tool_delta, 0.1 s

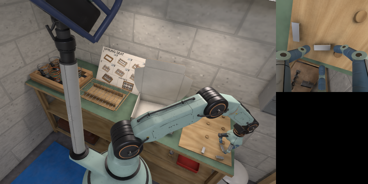R 621 894 522, 0 100 -1, 52 1 86, 65, tips 0 -41 146, 35 20 146, -35 20 146. Base. Camera 1715, 5 67 74, 100 -7 0

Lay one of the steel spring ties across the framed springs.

R500500517500500500501t500500500i500500500m500500500 B500500500
